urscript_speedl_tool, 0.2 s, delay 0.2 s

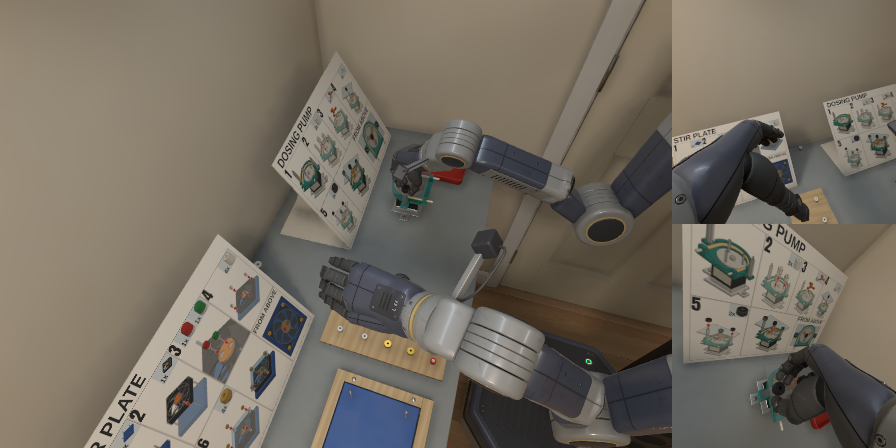R 98 701 609, -1 100 0, -48 0 88, 22, tips 15 28 124, 23 65 126, 7 65 125, -10 40 66, -21 39 59. L 1 528 282, -10 83 55, 92 29 -27, 96, tips 15 12 123, 21 -106 124, 4 -106 125, -13 -107 122, -28 -104 102. Base. Camera 1635, -8 81 59, 100 9 0

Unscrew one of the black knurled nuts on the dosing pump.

speedl(in_tool([0.003, 0.001, 0.000, 0.00, 0.00, 2.13]), a=5) # right
rq_move(197) # right
set_thumb([0.000, 0.000, 0.000]) # right
set_index([0.000, 0.000, 0.000]) # right
set_middle([0.000, 0.000, 0.000]) # right
set_ring([0.000, 0.000, 0.000]) # right
set_little([0.000, 0.000, 0.000]) # right
speedl(in_tool([-0.002, 0.000, 0.000, 0.00, 0.00, 0.00]), a=5) # left
rq_move(0) # left
set_thumb([0.000, 0.000, 0.000]) # left
set_index([0.000, 0.000, 0.000]) # left
set_middle([0.000, 0.000, 0.000]) # left
set_ring([0.000, 0.000, 0.000]) # left
set_little([0.000, 0.000, 0.000]) # left
set_base([0.000, 0.000, 0.00])
